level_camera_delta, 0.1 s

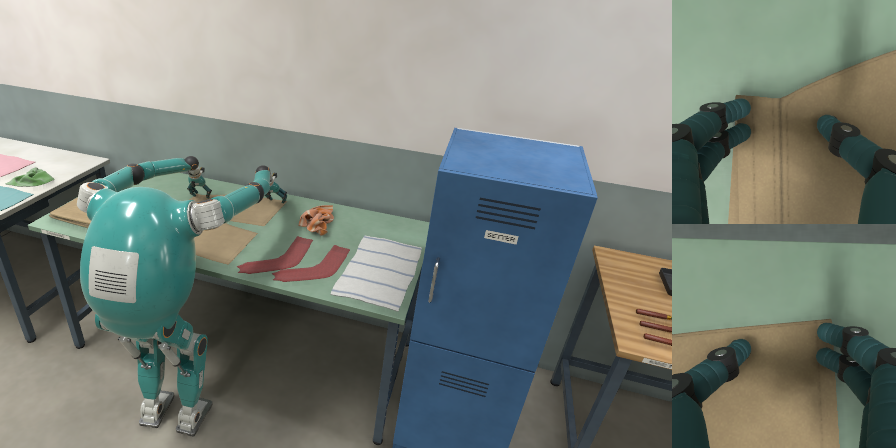R -256 1210 2298, 23 85 47, 95 -10 -29, 54, tips 0 -36 145, 12 35 146, -12 35 146. L -658 1210 2315, 4 93 38, 96 7 -28, 55, tips 0 37 146, 12 -35 147, -12 -36 147. Base. Camera 2030, 2 51 86, 100 -5 0

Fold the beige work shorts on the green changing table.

R500501500500500500493t500504501i500496501m500496501 L500503500500500500492t500496500i500504500m500505500 B500500500
